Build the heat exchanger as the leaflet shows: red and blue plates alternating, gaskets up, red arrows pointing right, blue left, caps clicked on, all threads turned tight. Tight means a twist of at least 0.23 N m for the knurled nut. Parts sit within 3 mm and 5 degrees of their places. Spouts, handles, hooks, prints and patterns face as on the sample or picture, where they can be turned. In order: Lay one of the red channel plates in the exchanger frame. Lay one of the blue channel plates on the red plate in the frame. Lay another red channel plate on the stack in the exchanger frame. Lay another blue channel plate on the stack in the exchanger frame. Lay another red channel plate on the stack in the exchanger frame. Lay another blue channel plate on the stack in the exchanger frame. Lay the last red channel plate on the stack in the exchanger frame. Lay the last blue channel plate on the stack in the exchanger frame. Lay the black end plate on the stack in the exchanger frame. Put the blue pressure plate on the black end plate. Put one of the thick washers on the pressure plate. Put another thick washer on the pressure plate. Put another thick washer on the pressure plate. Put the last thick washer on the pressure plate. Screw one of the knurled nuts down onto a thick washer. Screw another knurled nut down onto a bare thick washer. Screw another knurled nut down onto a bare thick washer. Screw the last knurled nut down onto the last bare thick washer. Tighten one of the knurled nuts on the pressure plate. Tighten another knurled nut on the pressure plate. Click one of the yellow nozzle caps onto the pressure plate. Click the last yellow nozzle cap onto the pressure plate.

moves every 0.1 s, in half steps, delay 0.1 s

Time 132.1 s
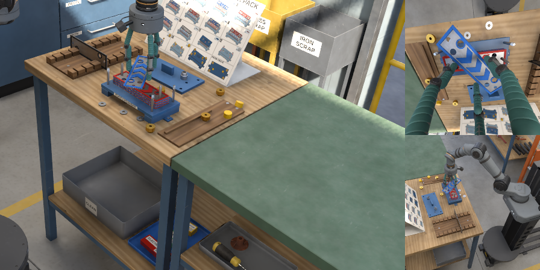C534 R474704637500600500400500505078e424601633

R500490508500420500500
R497496510500424500500
R498502508500436500500
R498508506502452501500
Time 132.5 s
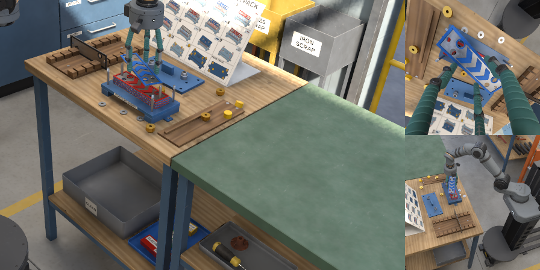C534 R474702639500600500412500453078e423600633

R499510502502470501500
R502510501500484500500
hold
hold
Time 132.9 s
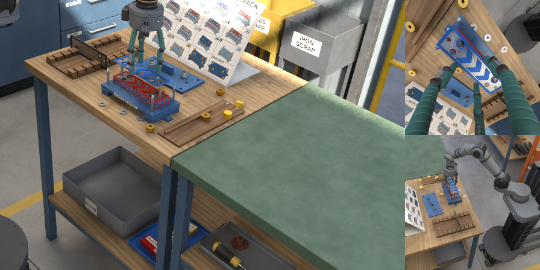C534 R474704640500600500432500427078e424601632

R498500499500500500500
hold
hold
hold
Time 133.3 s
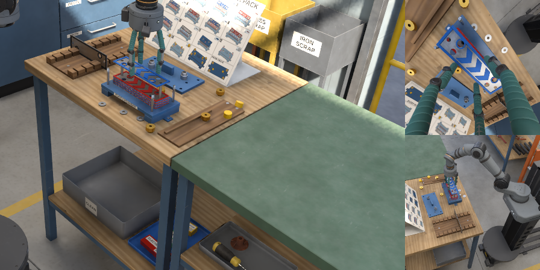C534 R474704640500600500432500427078e424601632

R500502500
R500504500
R498508499
R498514501
R499524502
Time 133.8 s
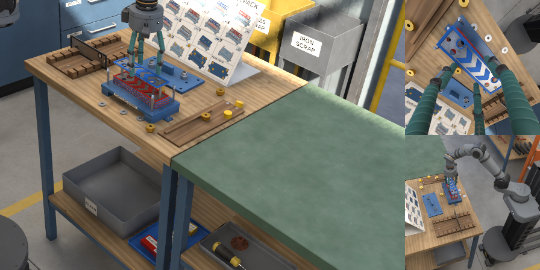C534 R474705640500600500432500427078e424601632

R500534500
R498540499
R500538500
R500526500
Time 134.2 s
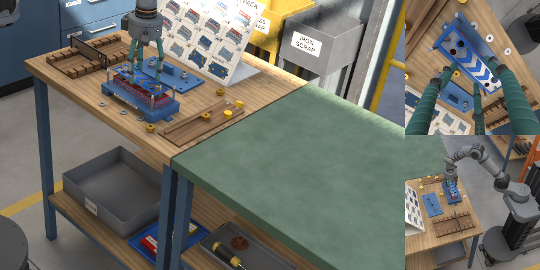C534 R474712640500600500432500427078e427604633

R500514500500498500511
R498504499500500500500
hold
R500500500
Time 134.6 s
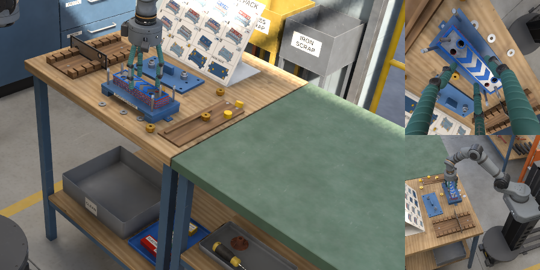C534 R473716640500600500432500427082e428606633

hold
hold
hold
hold
R500490500e493496508
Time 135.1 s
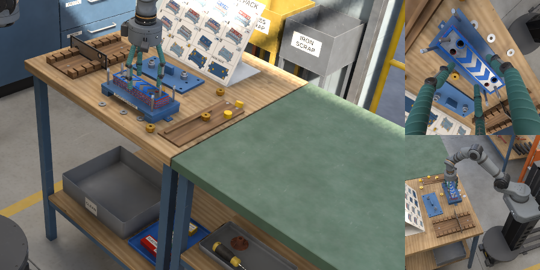C534 R473716640500600500432500427089e429606633

R500476500e488488507
R499458504
R497444503
R487444515
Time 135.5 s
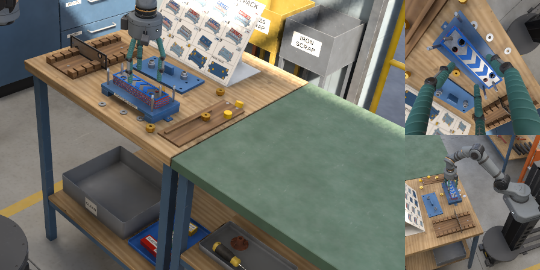C534 R473709641500600500432500427089e426603634

R474454532500500500460
R454474555500500500460
R438494573499500502460
R428510585499500502460
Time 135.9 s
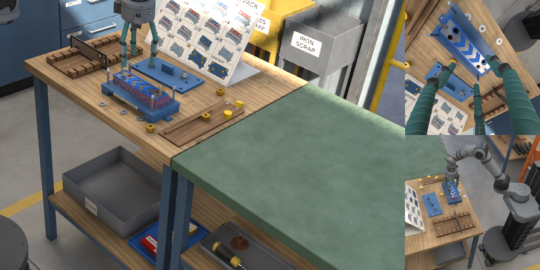C534 R467701647501600501432501427085e418596637

R423518590499500502460
R422520591500500500460
R422518591500500500467
R420518591
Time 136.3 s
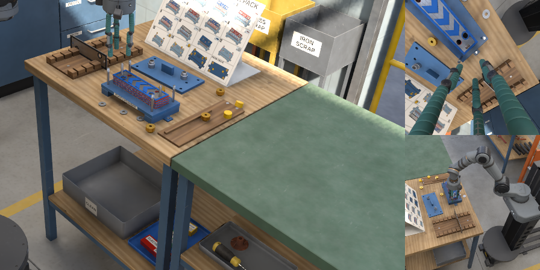C534 R449705669501600500432500427046e409593650

R422520591
R422520591
R426520586
R438518573
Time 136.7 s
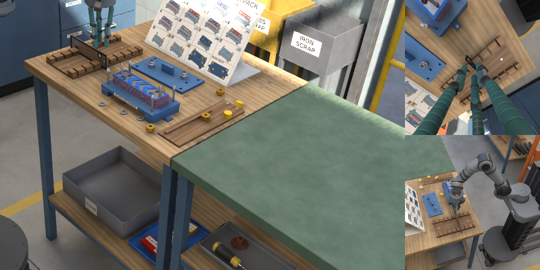C534 R431709689500600500432500427027e400592664

R454514555
R471510535
R485508516
R494504507
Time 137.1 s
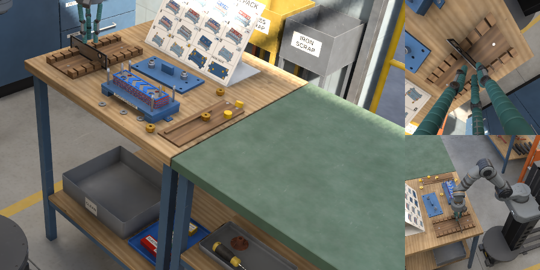C534 R422712699500600500432500427027e395593673

hold
hold
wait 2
R501506498
R498512499
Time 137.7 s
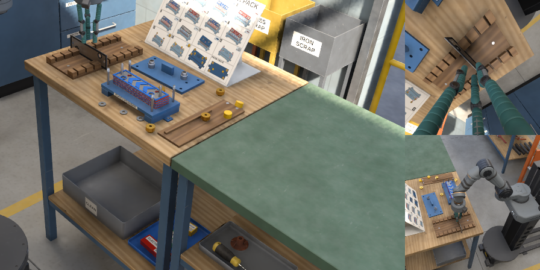C534 R422712700500600500432500427027e395594674

R496522499
R496530499502500501500
R498526499
R502518501
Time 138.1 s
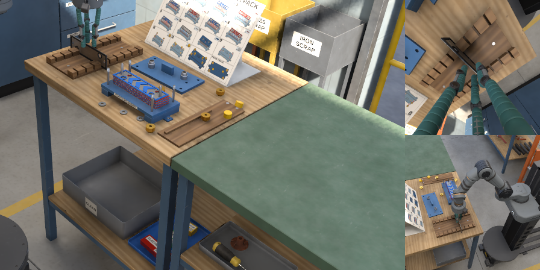C534 R421717699500600500432500427027e397596676

R500508500
R500502500
hold
R500500500500500500473
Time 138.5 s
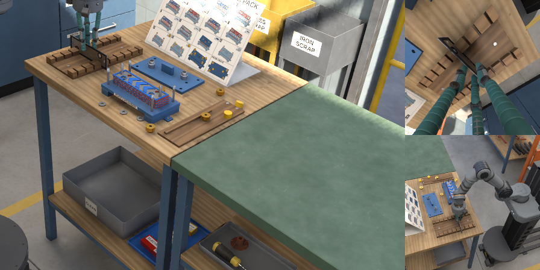C534 R421719699500600501432500427027e398597677

hold
hold
hold
hold
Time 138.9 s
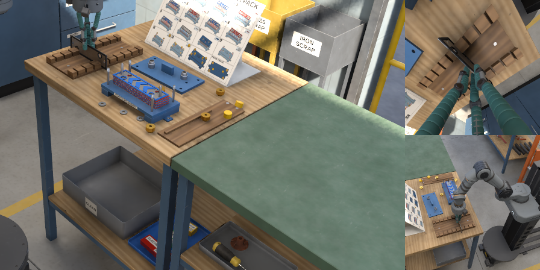C534 R421719699500600501432500427010e398597677

hold
hold
hold
hold
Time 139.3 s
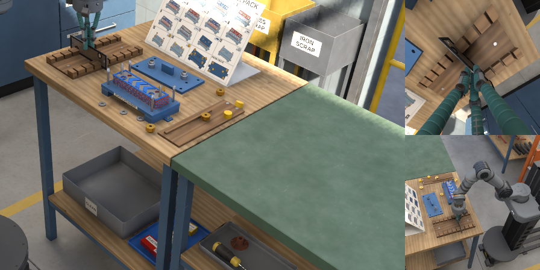C534 R421720699500600501432500427009e398597677

hold
R501488498
R501474498
R500456500500504500500
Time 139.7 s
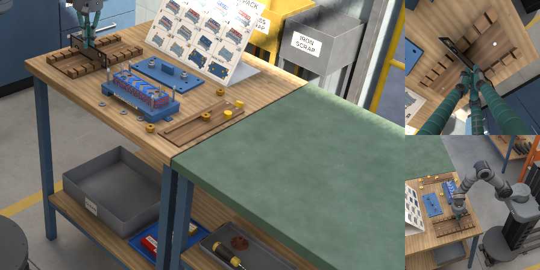C534 R421718699500600501432500427009e398596676

R500438500499510502500
R509428492501522504500
R519430479505534506500
R536444457506546508500
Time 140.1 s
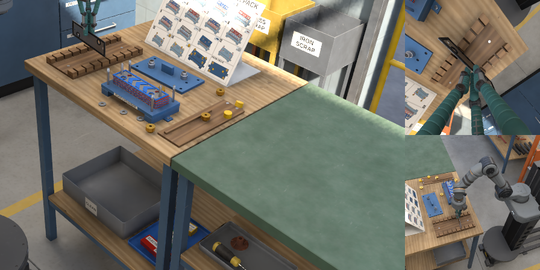C534 R422706699499600501426500433009e393591670

R551460436505556512500
R566476420504562514500
R574488407504564514500
R578490402502564515500
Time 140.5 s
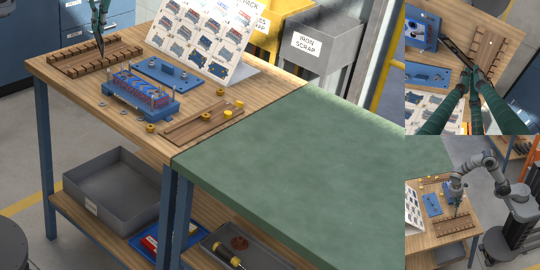C534 R432696686492599507406495467009e397588657

R578490402500562515500
R578490402500562515500
R578490402499562516500
R578490402499560518500
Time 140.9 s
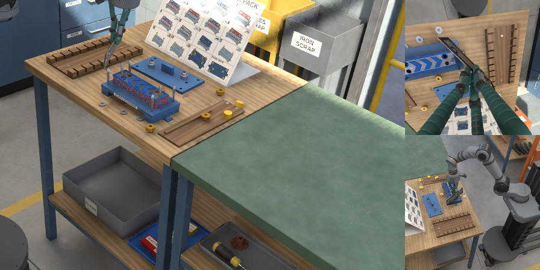C534 R450694665485598513403483515009e411592643

R576494408497558518500
R565508422496550513500
R550522438497540511500
R533534460498526508500
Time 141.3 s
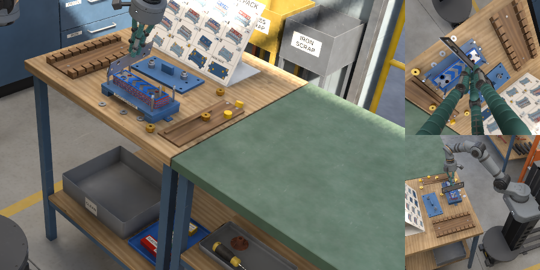C534 R467694643478596520423471557009e426603629

R519540479499514504500
R508534494498506499500
R502520501
R498508501
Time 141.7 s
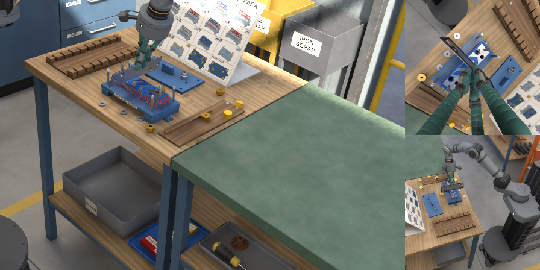C534 R471701639477595521431469565009e433611624

hold
R500500500
hold
hold
hold
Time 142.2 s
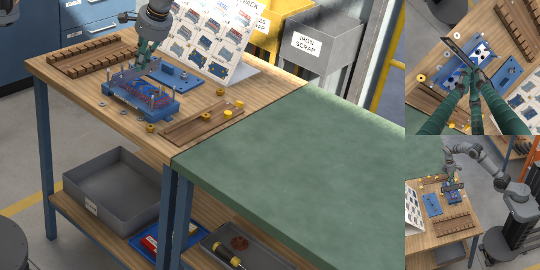C534 R471702639478595521431469565009e433611624

R502502499
R504506499
R502508499502500501500
R500510500
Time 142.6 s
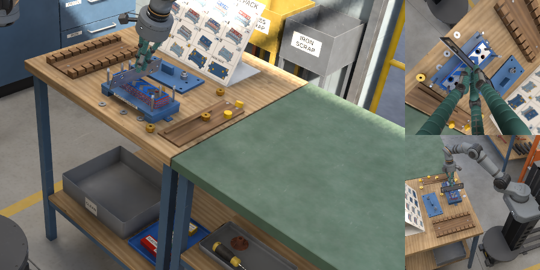C534 R471703639478595521430469565009e433611624

R500510500
R500510500
R500500500
hold
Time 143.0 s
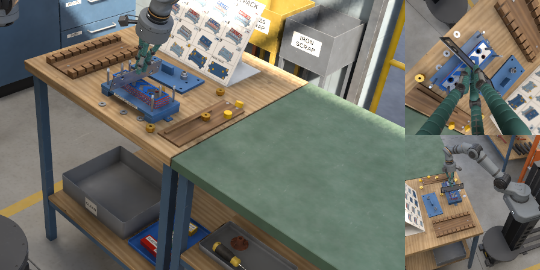C534 R471704639478595522431468565009e434612624

hold
hold
hold
hold
R500500500500500500521
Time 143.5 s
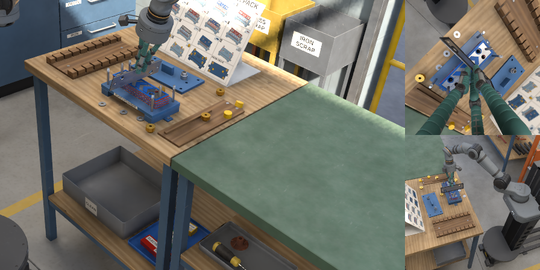C534 R471704639477595522431469565009e434612624

hold
hold
hold
hold
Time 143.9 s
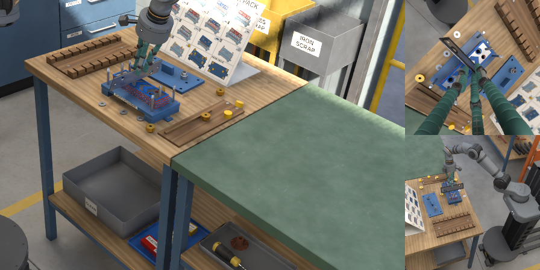C534 R471704639477595522431469565024e434612624

hold
R499502502498500499500
R498512501492500491500
R497526503486500485500
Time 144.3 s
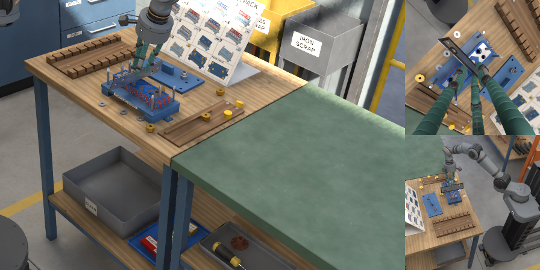C534 R471704639478595521430469565030e434612624

R494530507480500482500
R494532505479500479500
R494530505481500480500
R495528503482500482511
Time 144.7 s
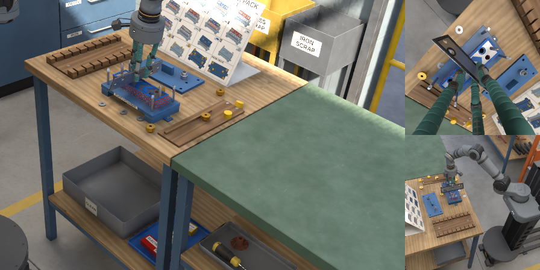C534 R470711640491599509428487568030e428606632

R502518499487498488500
R509506492495498494522
R514502488
R515502486500500500522
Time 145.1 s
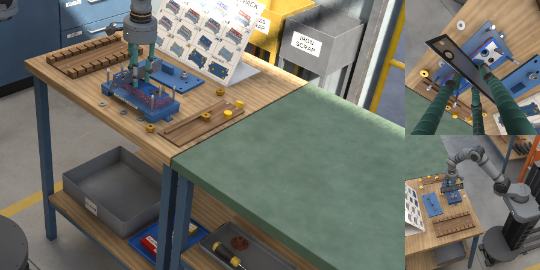C534 R470714639500600500427500568043e425604637

R512502489
R509502490500500500517
R511502491
R512504489500500500515
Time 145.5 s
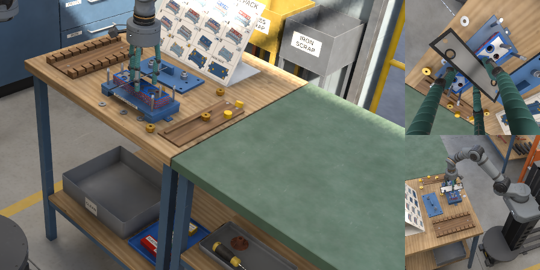C534 R473715637500600501427500568069e426606635

R509502492
hold
hold
R500500500500500500486
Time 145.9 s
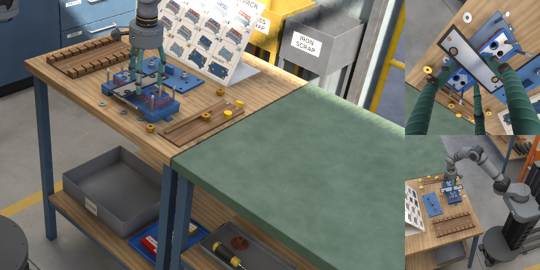C534 R475715635500600501427499568084e428607634

hold
hold
hold
hold
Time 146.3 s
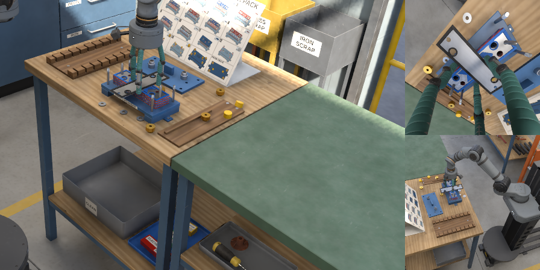C534 R475715635500600501427499568080e428607634

hold
hold
hold
R500502500498500499511
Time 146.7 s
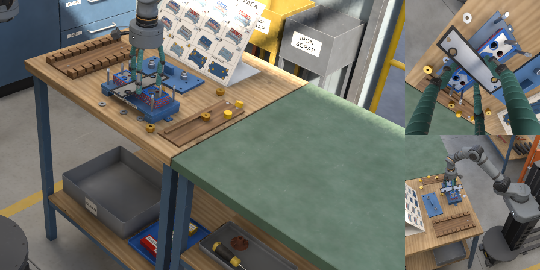C534 R475715635500600501427499568078e428607634

hold
hold
hold
R500496500
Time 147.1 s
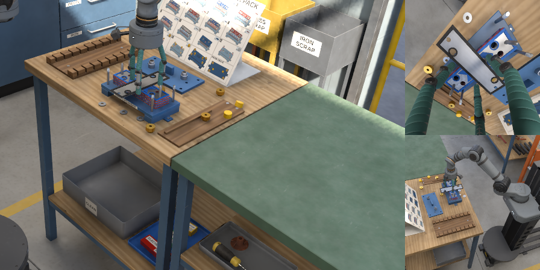C534 R475715635500600500427500568089e428607634

R500488500
R500482500
R500476500
R500478500
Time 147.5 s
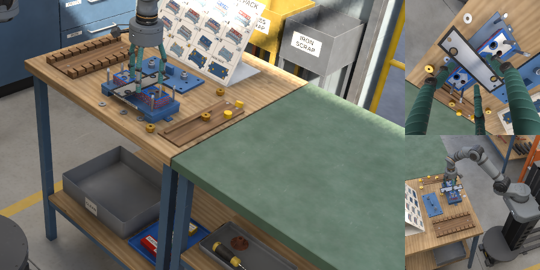C534 R475713635500600500427500568089e427606634

hold
hold
R500500500
hold
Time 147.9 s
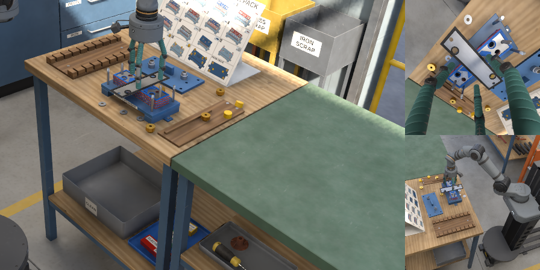C534 R475710635500600500427500568089e426604634

B497500500
B488500500
B473500500
B459500500
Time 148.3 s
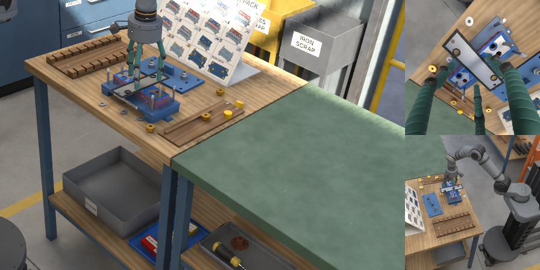C534 R473711633500600500427500568089e424604632

B449500500
B443499501
B442499501
B446500500
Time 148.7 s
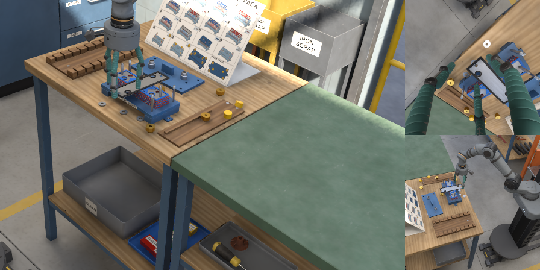C534 R457710616500600500427500568089e410604617

B453500500
B463500500
B476500500
B491499500
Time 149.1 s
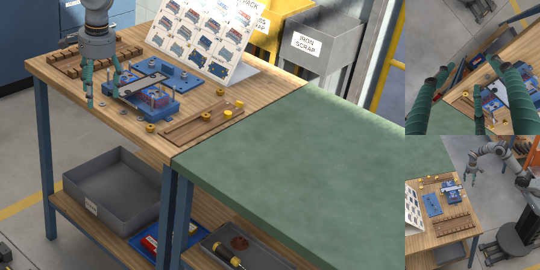C534 R443710602500600500427500568089e396604601

hold
hold
hold
hold
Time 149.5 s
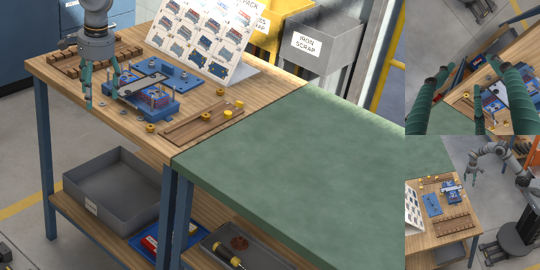C534 R443711602500600500427500568089e394604600

hold
hold
hold
hold
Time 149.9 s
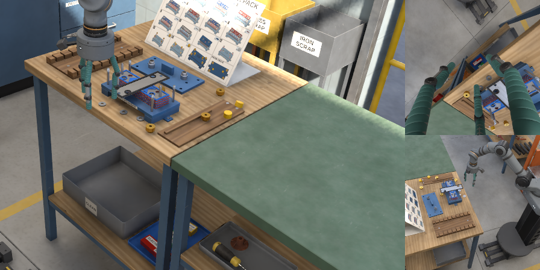C534 R443710601500600500427500568089e394604600

hold
R504508495501500498500
R505518489501500496460
R510534482500500494460
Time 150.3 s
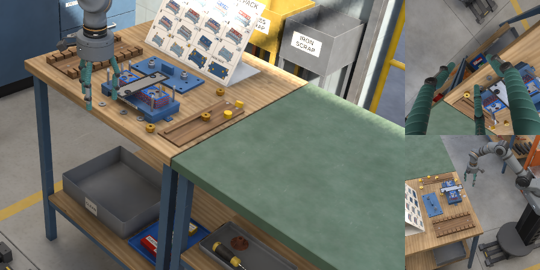C534 R443711601501600500427501568089e394605599

R514548475501498490460
R518558468502498488460
R518562462502498488460
R520566462502498486460
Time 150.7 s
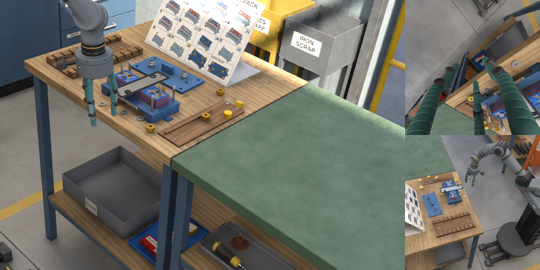C534 R447722594508600501426505567064e397608596

R519566464500498485460
R519566464500498485460
R519566464502498486468
R516560467502498486500
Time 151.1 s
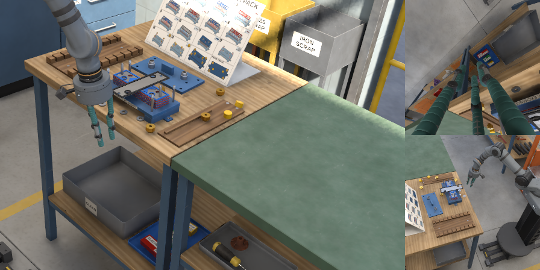C534 R451736588517599502426511566033e403617590

R511552476502500488500
R507538485500500492500
R504524493
R502510499499500498500
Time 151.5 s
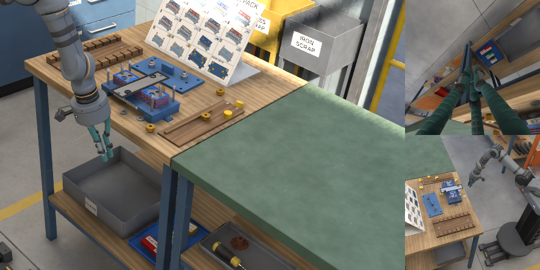C534 R454748582525597503427516566010e406625584

hold
hold
hold
hold
R499494504500492500500
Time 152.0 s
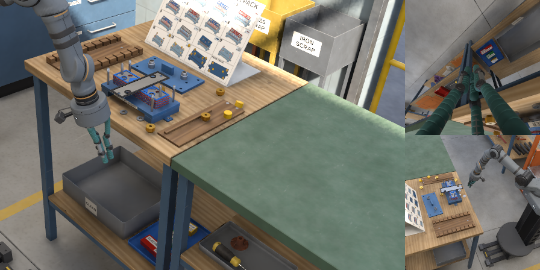C534 R454748582526597503427518566010e406626585

R496490507498484501500
R488488517494472505500
R481490528494462507500
R473494540494452507500
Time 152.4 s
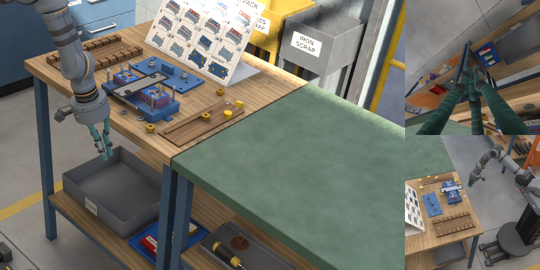C534 R453746584524597504419518556010e406624585

R467496548494444507500
R464500552493442508500
R465502552494440507500
R465502552496440507500
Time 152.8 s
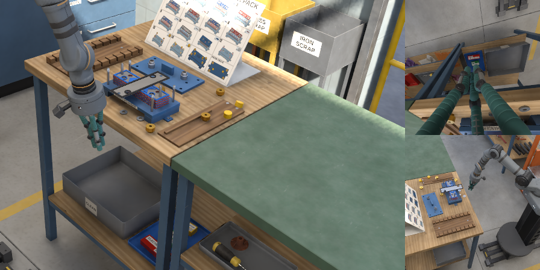C534 R447746592518598507404516524010e405622591

R465500552498442506500
R465500552498442506500
R464502552498442506500
R465504552501442504500
